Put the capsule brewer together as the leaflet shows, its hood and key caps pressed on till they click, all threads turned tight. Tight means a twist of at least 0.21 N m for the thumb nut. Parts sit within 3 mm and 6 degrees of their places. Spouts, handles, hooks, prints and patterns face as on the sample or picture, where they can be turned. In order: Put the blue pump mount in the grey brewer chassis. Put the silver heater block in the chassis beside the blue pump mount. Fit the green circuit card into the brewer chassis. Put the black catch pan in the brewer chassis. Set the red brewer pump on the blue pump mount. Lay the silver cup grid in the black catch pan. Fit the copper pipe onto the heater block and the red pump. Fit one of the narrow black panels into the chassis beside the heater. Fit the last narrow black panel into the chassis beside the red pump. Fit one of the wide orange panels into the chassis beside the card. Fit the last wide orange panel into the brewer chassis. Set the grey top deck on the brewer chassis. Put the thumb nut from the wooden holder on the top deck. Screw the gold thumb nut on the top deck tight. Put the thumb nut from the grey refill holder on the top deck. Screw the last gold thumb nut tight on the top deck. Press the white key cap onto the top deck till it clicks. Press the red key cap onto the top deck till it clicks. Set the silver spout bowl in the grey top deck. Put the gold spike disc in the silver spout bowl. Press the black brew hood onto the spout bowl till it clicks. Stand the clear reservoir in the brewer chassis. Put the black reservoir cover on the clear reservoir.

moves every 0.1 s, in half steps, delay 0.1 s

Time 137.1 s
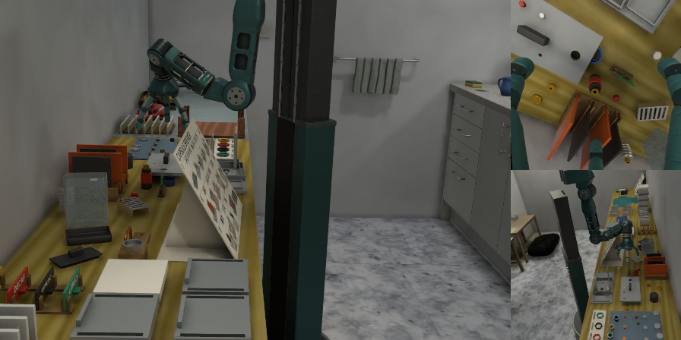C516 R433599743500600500502500400148t500416653i573542653m427542653e493570716

E346539
E361536
E384530
E414522
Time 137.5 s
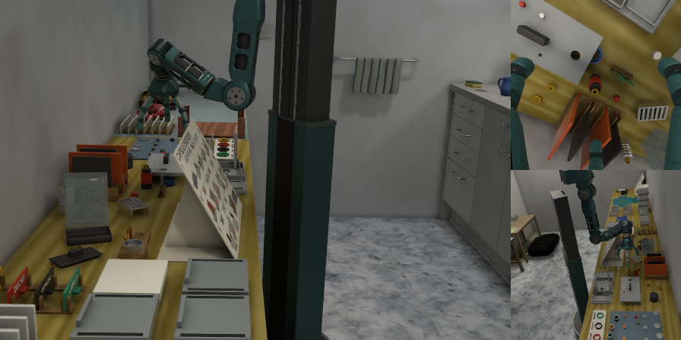C516 R433599743500600500502500400148t500416653i573542653m427542653e493570716

E448513
hold
hold
hold
